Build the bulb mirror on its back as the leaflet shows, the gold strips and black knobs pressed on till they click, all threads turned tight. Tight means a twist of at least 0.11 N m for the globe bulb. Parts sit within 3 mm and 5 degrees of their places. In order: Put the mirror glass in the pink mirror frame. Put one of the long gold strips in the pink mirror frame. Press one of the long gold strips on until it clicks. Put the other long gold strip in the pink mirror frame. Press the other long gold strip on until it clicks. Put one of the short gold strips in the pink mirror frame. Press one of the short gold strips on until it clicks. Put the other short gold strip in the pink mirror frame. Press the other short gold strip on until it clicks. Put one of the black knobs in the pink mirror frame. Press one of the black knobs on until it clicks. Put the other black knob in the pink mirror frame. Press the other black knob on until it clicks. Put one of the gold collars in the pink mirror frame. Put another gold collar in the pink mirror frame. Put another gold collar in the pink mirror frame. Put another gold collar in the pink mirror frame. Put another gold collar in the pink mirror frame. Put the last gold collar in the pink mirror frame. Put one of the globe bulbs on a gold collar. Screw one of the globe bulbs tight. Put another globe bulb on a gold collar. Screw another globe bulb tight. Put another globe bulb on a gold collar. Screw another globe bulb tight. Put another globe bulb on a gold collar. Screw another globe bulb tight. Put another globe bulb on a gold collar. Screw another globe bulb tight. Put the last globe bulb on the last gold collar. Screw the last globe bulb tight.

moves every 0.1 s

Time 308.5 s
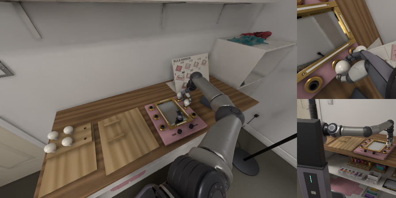C543 R571627382525588459465548581039t513513604i520564605m505565605r491535548e576576308 E460543

R504499501501574499500
R505499500500574499500
R505499498500575499500
R505499497500575499500
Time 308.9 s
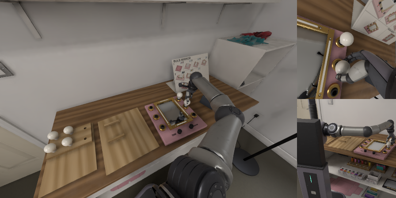C543 R572627382487588453537548580039t513513604i520564605m505565605r491536547e576576308 E460543

R504499496500574499500
R503499495500574499500
R502499494500574499500
R501499494500575499500
